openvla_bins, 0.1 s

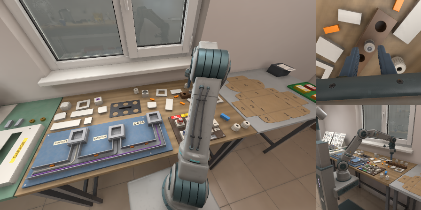R 230 -123 791, 0 72 70, -77 -45 46, 31. Base. Camera 550, 0 -71 -70

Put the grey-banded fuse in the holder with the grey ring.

128 128 128 128 128 128 72 128 128 128
